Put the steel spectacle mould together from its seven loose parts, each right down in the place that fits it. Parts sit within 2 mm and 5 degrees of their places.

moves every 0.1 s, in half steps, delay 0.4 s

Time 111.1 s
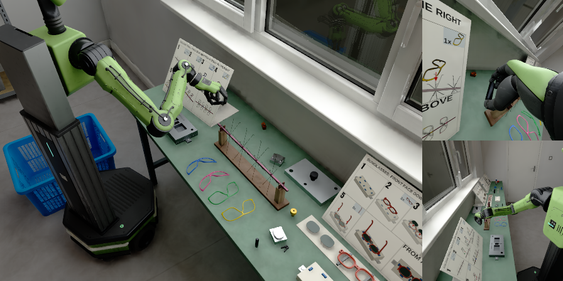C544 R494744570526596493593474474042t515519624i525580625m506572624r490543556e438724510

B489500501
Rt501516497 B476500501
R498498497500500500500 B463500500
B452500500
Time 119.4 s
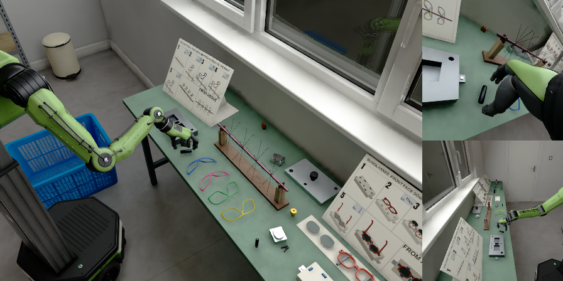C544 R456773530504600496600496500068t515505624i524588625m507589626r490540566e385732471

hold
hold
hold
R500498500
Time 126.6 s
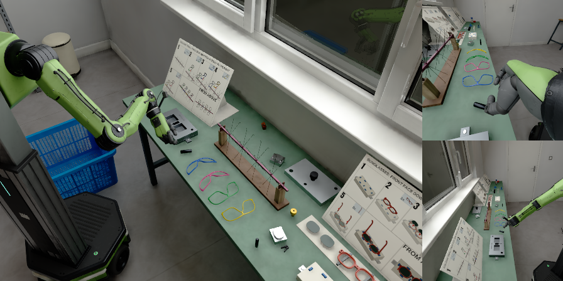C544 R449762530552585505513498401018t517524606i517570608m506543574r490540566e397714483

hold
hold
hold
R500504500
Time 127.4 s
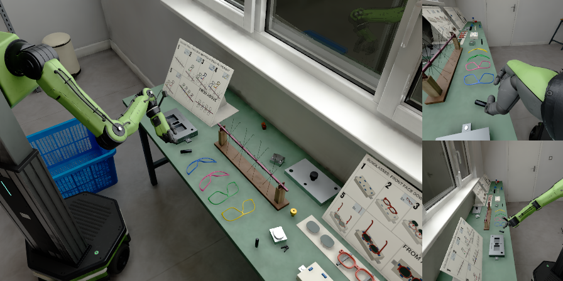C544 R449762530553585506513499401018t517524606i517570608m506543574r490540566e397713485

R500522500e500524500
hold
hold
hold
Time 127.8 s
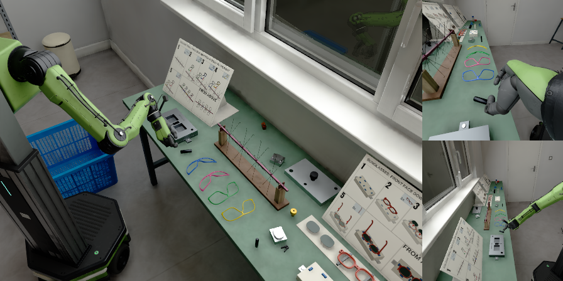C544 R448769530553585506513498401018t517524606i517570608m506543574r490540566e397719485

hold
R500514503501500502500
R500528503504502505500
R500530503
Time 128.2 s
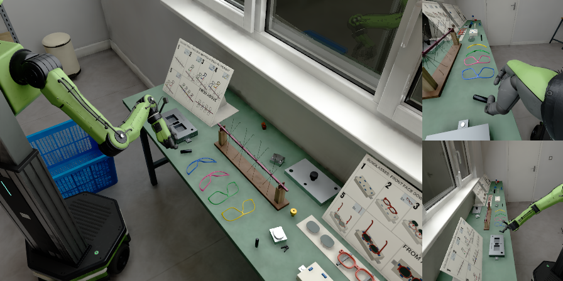C544 R448771530553585506513498401018t517524606i517570608m506543574r490540566e397722485

R498522501502500503500
R500512500501500502500
hold
hold
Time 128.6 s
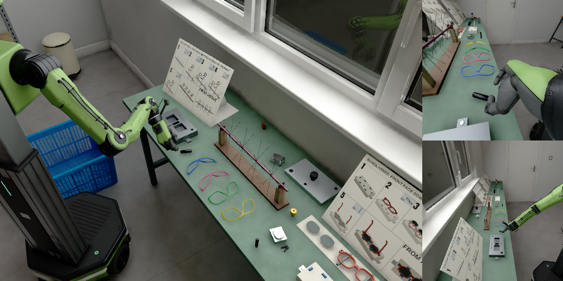C544 R448774530551586506512500401018t517524606i517570608m506543574r490540566e396723486

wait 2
R514500502
R531500504499500498500
R534500504
R526500505
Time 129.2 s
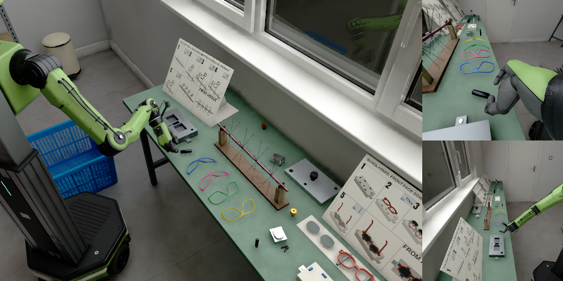C544 R449777531550586507512501401018t517524606i517570608m506543574r490540566e395724486

R514498502500498500500
R504498499
hold
hold
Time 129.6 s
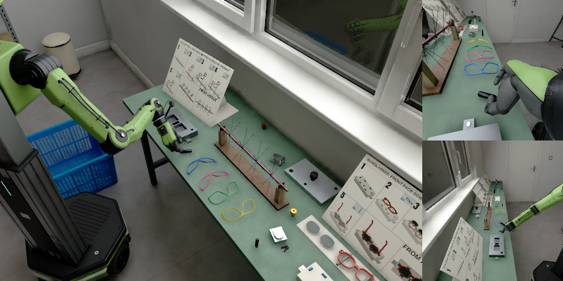C544 R454777531551586507512500401018t517524606i517570608m506543574r490540566e397724488

hold
R500510500e500510500
R500526500e500526500
R498542501e498540501
R498546501e500546500
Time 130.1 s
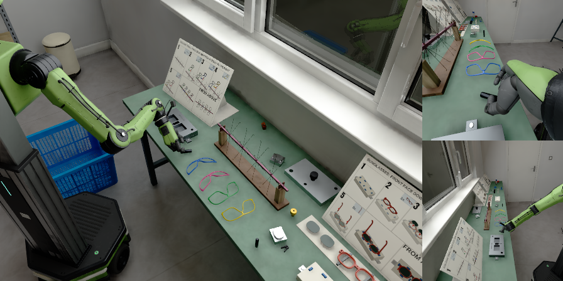C544 R455777531551586507513500401018t517524606i517570608m506543574r490540566e397723489

R500540500e502544499
R500526500e502530499
Re500514500
hold
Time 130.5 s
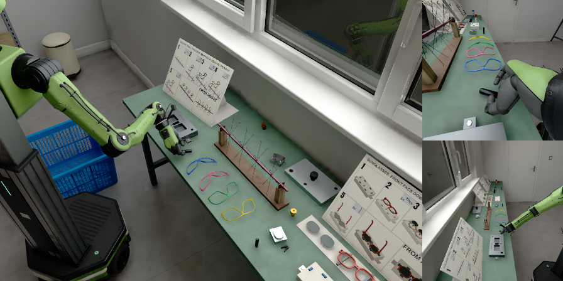C544 R455783531551586507513500401018t517524606i517570608m506543574r490540566e397728489

Rt500500501
Ri500500501
hold
Rt500505500i500495500
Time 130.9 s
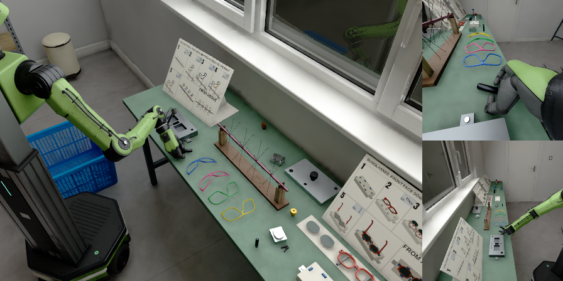C544 R455787531551586507513500401018t517524606i517570607m506543574r490540566e397734489

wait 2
Ri501495500
hold
Rt500502500i501495500
Rt500503500i500495500
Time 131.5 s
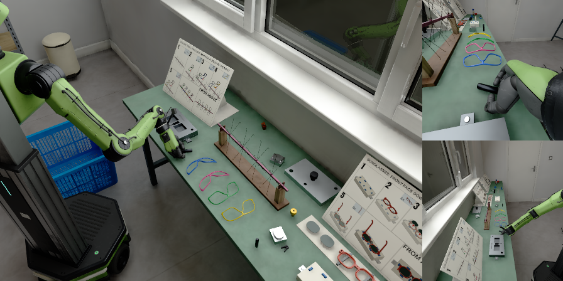C544 R455787532551586507513500401013t518527606i517567607m506543574r490540566e397734489

hold
Rt499503500i500495500
Rt500499500i500499500
Rt500502499i501497499m500500499r500500498
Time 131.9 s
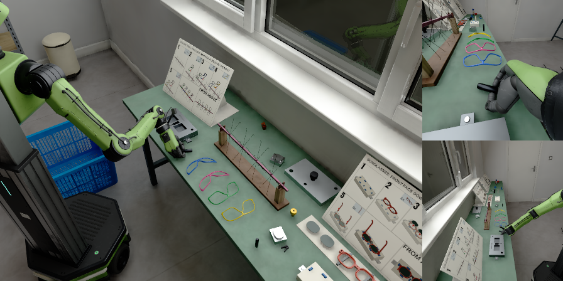C544 R455787532551586507513500401008t518529606i518562607m506543574r490540566e397734489

Rt500503498i500497498m501500497r500500497
Ri500497498
Rt500504498i501495498m500500497r500500497
Rt500503499m500500497r500500497
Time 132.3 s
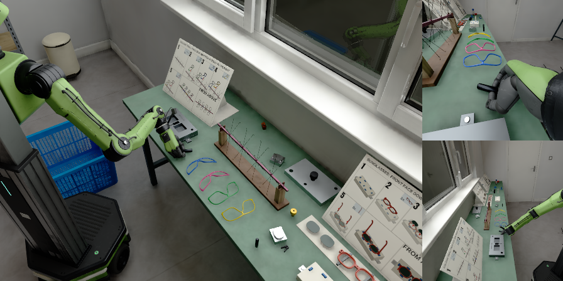C544 R455787531551586507513500401005t518531606i518559608m506543574r490540566e397734489

Rm500500497
Rt500503499m500500497r500500497
hold
Rm500500497r500501497
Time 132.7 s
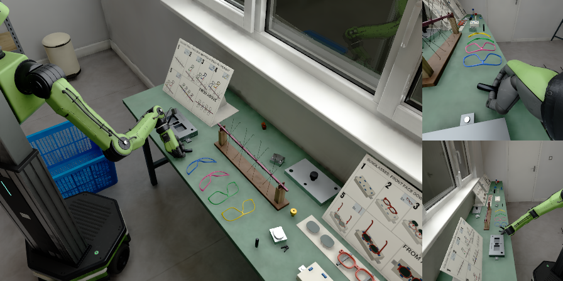C544 R455787531551586507513500401003t518533606i518559607m507543571r490540563e397734489

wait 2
R500498500m500501498r500501499
R500486500e500486500
R502470499t500502499r500501499e500468500
R502452499t500501499i500497499m500501500r500501500e502454499
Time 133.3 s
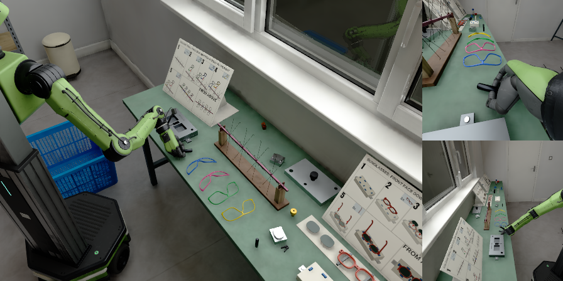C544 R455787531551586507513500401003t518533606i519559607m507543565r490541557e397734489

R500442500m500500502r500500502e503450498
R500438500m500500503r500499503e503450498
R500446500i501496498e502452499
R499452498t500502499i501495498e500454500
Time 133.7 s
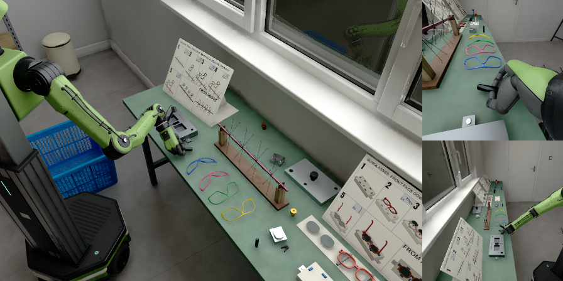C544 R455783531551586507513500401004t518533606i519559608m507544563r490543556e397731489

R499462498i501495497e497456500
R499476498t500503498m500500499r500501499e497470500
Ri501494497m500500498r500501498
Rm500500497
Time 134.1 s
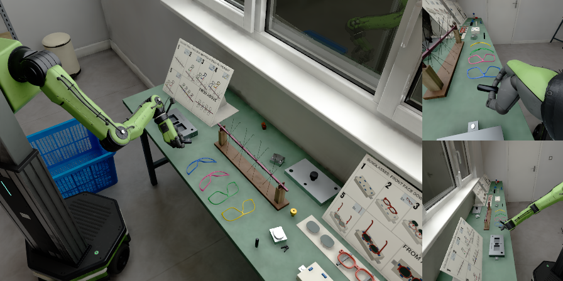C544 R455772532551586507513500401004t518533606i518559608m506544566r490542559e398720489

Rr500501498
hold
hold
B496500505
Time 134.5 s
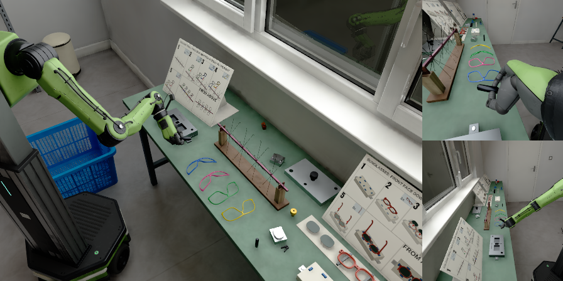C544 R455768531551586507513500401004t518533606i519559608m507544565r490543558e397714489

B484500519
R500498500 B469499537
B458498549
R496494495 B457498549
B465499540
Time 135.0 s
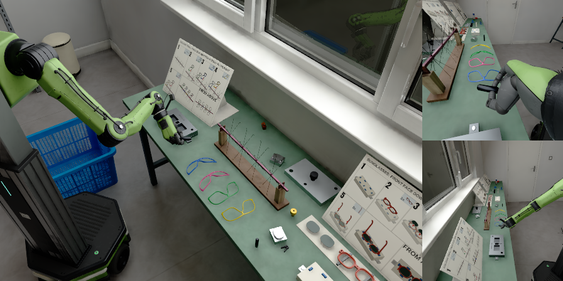C544 R455768532551586507514500401004t518533606i519559608m507544563r490543556e397714489

B480500522
hold
R501502504
hold
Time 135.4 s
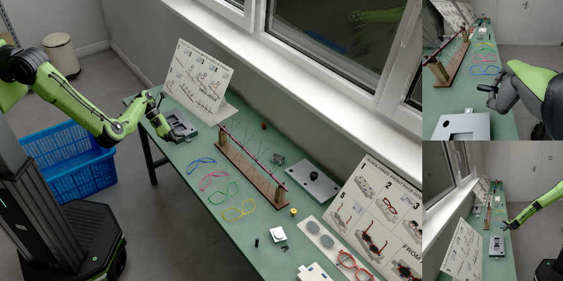C544 R446767537550586514526500403004t518533606i519559608m507544563r490543556e395714487

hold
hold
R500500500
hold
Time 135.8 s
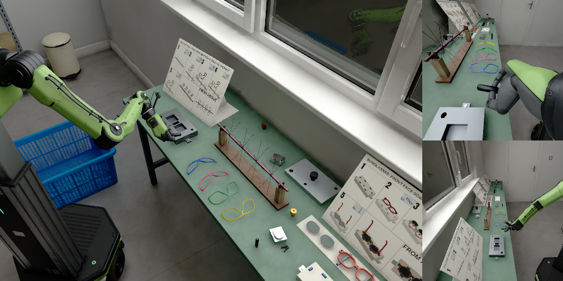C544 R444767537549586515530500404004t518533606i519559608m507544563r490543556e394714486

hold
hold
R499498508498490504500
R499498518493478508500
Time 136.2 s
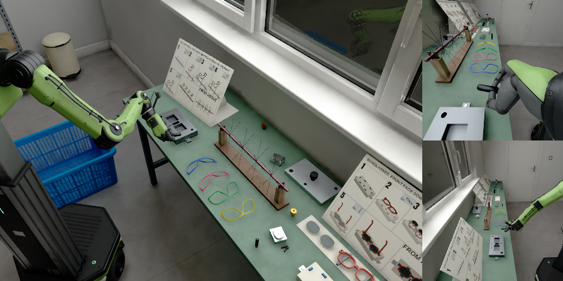C544 R443767537549586515530500404004t518533606i519559608m507544563r490543556e394714486

R500496526492470509500
R497496528490466510500
R495494529490464510500
R495494529490464510500
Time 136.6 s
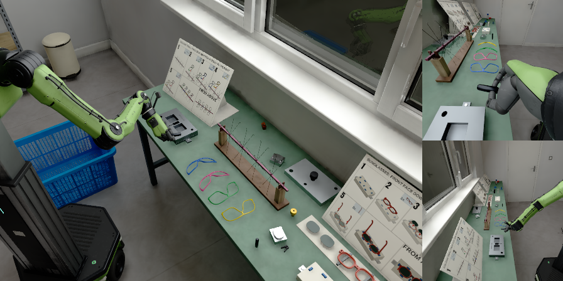C544 R443768538548586516532500405004t518533606i519559608m507544563r490543556e394714486

R495494529489462509500
R495494529489462509500
R494492528489462506500
R494492528489464506500
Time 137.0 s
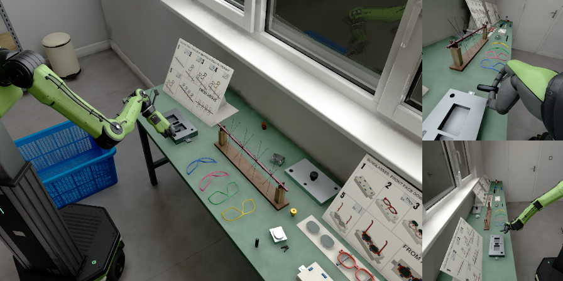C544 R443767544537591520553497415004t518533606i519559608m507544563r490543556e395713486

R492492526488464504500
R492490526488464504500
R492490526487462503500
R491490525487462503500
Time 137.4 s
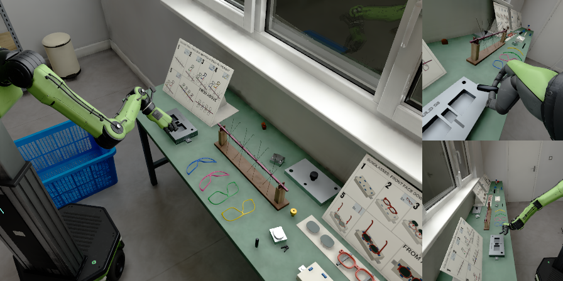C544 R441766550526594521574495433004t518533606i519559608m507544563r490543556e396712485

R491490525488464501500
R490488523487464500500
R490488523487464500500
R490488523488462497500
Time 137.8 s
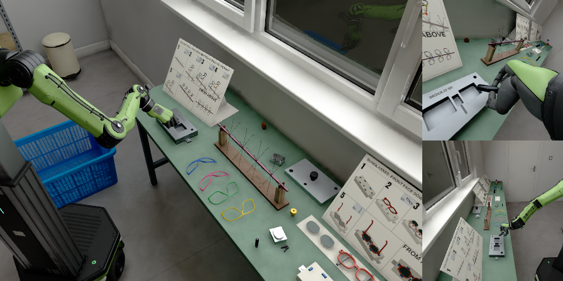C544 R440764555518597518589492455004t518533606i519559608m507544563r490543556e397711485

R490488523488462497500
R489488521488464497500
R490488520486464495500
R490486520486464495500
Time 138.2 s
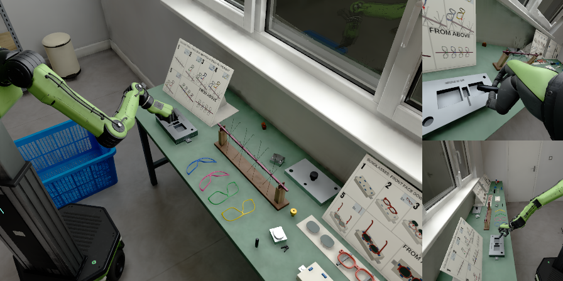C544 R438762560513598512598489481004t518533606i519559608m507544563r490543556e397711485

R490486520487464493500
R490484520487464493500
R489484519487464493500
R489484519488464491500
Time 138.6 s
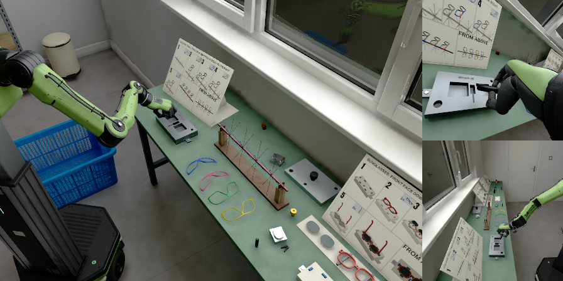C544 R436760564513599506599486508004t518533606i519559608m507544563r490543556e398710484

R489486519487464490500
R491484517487466490500
R489484519487466490500
R489484519487466487500
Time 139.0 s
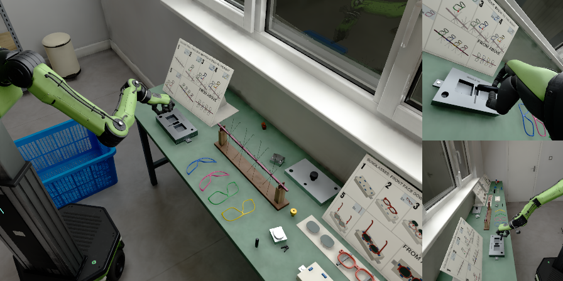C544 R434757568518598500592483535004t518533606i519559608m507544563r490543556e399709484

R491484517487466487500
R491482517488466484500
R489480516488466484500
R489480516488466484500
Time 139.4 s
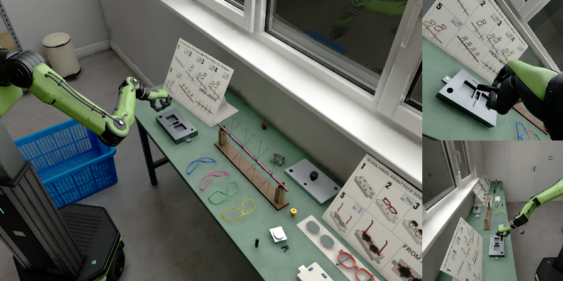C544 R433753571526597496579481558004t518533606i519559608m507544563r490543556e400708484

R489482516488466484500t501502499
R489482516489468483500
R489480519488468481500
R489480519488468481500
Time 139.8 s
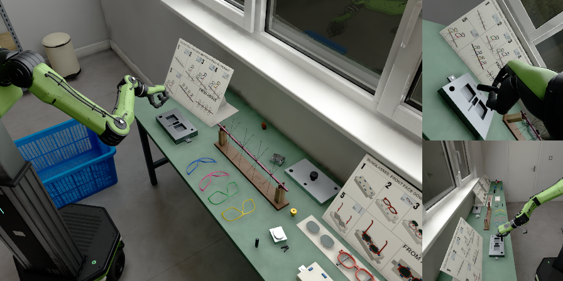C544 R431749575537593495560480577004t518533606i519559608m507544563r490543556e401707484

R488478517490468480500
R489478516490468480500
R489478516490468477500
R488478517490470477500
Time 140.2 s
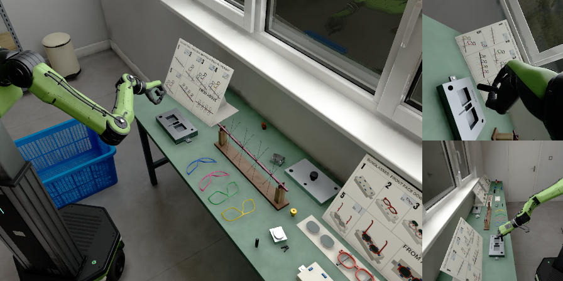C544 R430745578549587497538482591004t519533606i519559608m507544563r490543556e402706483

R487476515490470477500
R487476515492470476500
R488476517492470476500
R488482517493472478500
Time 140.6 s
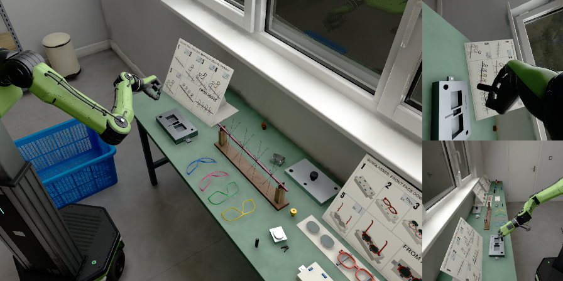C544 R428741582562578503513485598004t519533606i519559608m507544563r490543556e402705483

R488500514495472481500
R492520509496474485500
R495534504498478491500
R497536500500484497500
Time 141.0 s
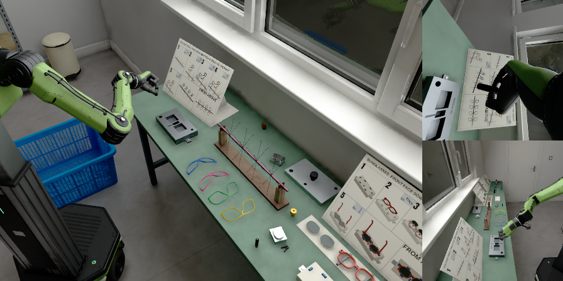C544 R426735586573567513490492599004t519533606i519559608m507544563r490543556e403704483

R499524498
R499510498
hold
R499500498
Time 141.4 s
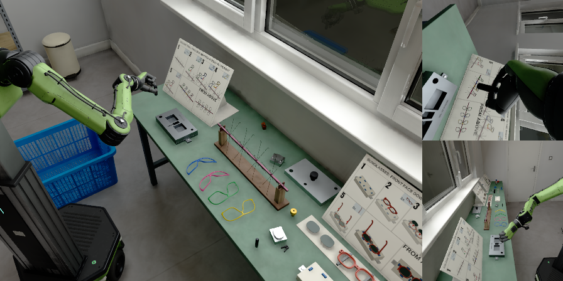C544 R425738589576560525471497596004t519533606i519559608m507544563r490543556e402705481

R499498498500500500500
hold
R500504500
R500514500e500514500
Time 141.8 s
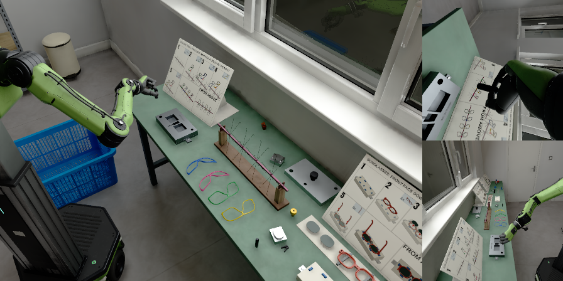C544 R425741589575560528468496595004t519533606i519559608m507544563r490543556e401706480

R500528500t499503499i501494497e502530499
R499544498e500542500
R499554498e494550499
R499556498e494552499
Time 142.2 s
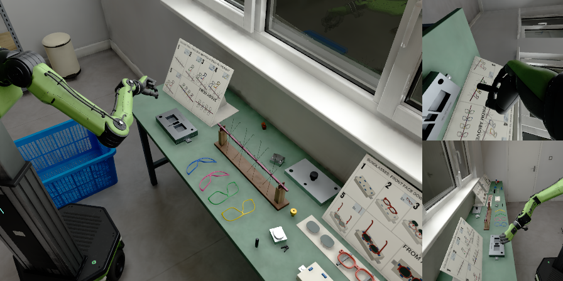C544 R425741589575560528468497595004t519533606i519559608m507544563r490543556e401706480

R500550500e497550500
R500546500e500546500
R499546498e500546500
R499548498e500546500
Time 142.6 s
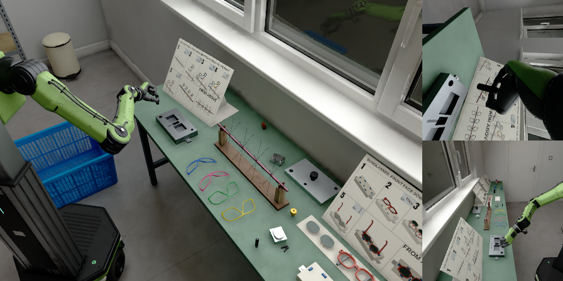C544 R425751589575560527468497595004t518532607i519559608m507544563r490543556e401714480

R499546498e500546500
R499536498e504540499
R500520500e507526499
hold
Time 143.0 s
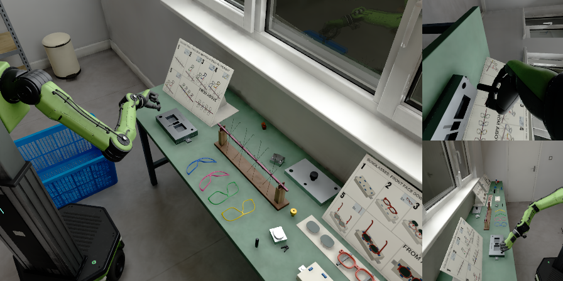C544 R425761589575560528468497595004t518532607i519559608m507544563r490543556e400724480

hold
R497500500
hold
hold
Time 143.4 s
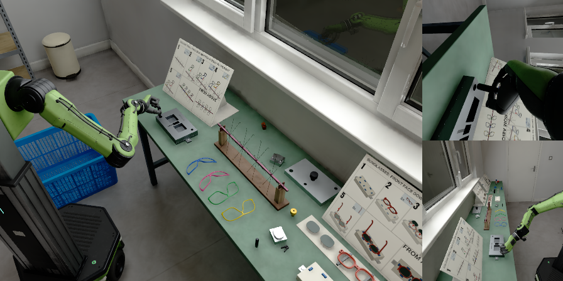C544 R425768589575560528468496595004t518532607i519559608m507544563r490543556e401732480

hold
hold
hold
hold
hold
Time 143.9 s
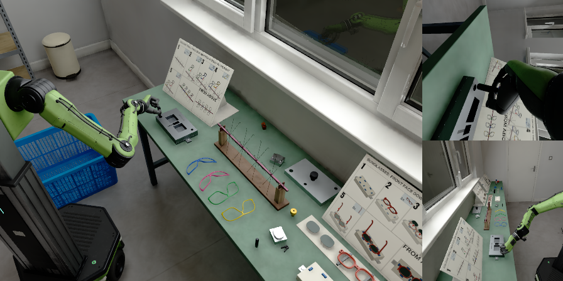C544 R425768589575560528468496595004t518532607i519559608m507544563r490543556e401732480

R499500498500496497500
R500500497499492496500
R500500497499490493500
R502500499499490493500
R499502498501490494500
R499502498499490496500
R499502496499490496500
R499500496498490494500
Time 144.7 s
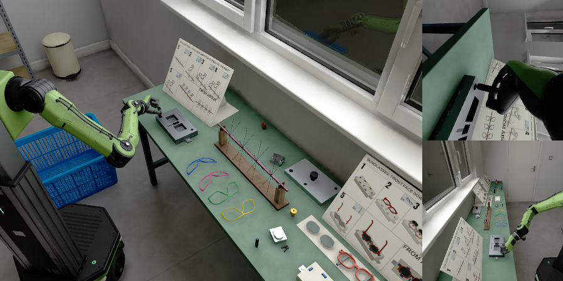C544 R425768588576558531464498593004t518532607i519559608m507544563r490543556e402731479

R499500498
R500502500
R500512500500498500500
R500522500
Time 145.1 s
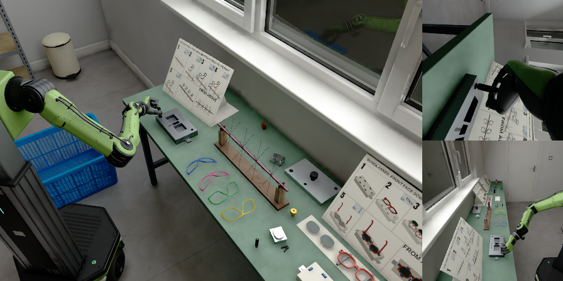C544 R425768588575555536457500590004t518532607i519559608m507544563r490543556e404729477

R497528500
R498526501500498500500
R499516498
R500506500
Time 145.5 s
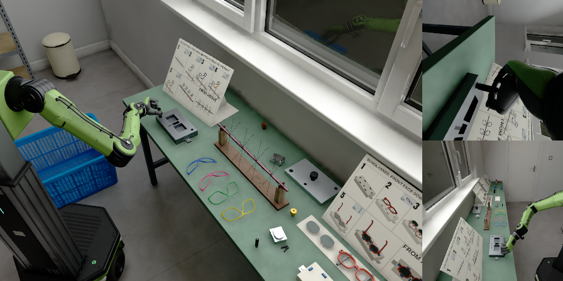C544 R425769588575554538454501589004t518532607i519559608m507544563r490543556e404728477

hold
hold
hold
hold
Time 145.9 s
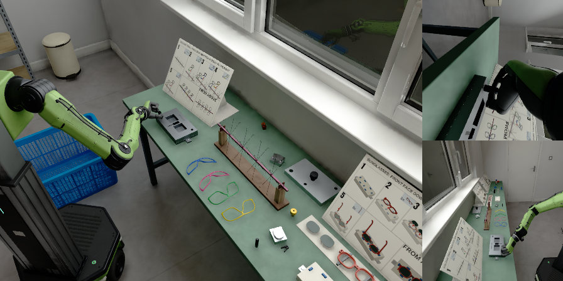C544 R425774588575553539453501588004t518532607i519558608m507544563r490543556e400732477

hold
R502498499
hold
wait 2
Rt500502499i500497499
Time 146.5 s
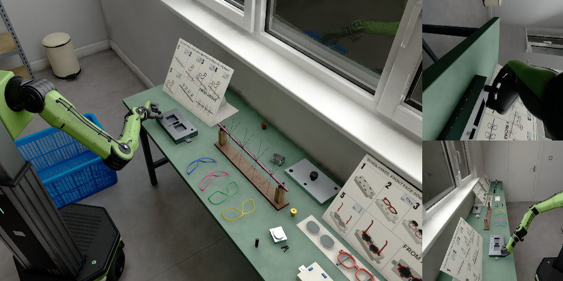C544 R425774588575553539453501588004t518532607i519558608m507544563r490543556e400732477

Rt501500500i500499500
Rt500498500i500501500
Rt500497500i500503499
Rt499496499i500504499
